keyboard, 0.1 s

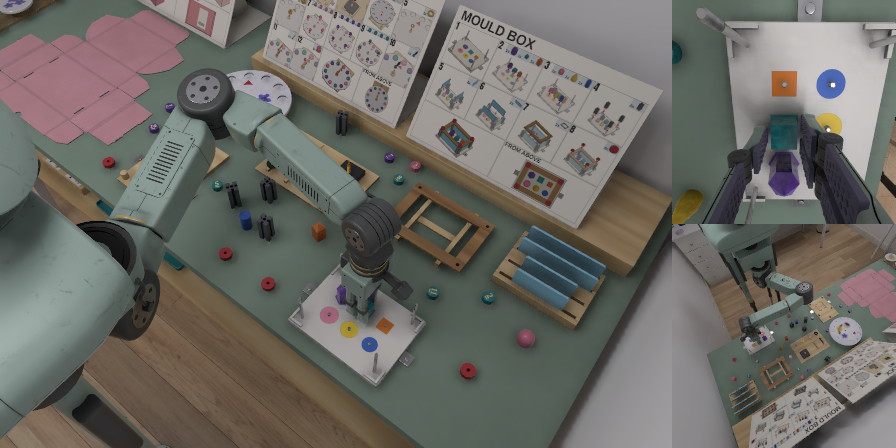R 51 941 495, 0 100 0, -63 0 -78, 32. Base. Camera 987, 0 81 58, 100 0 0

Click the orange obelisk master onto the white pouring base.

> r18
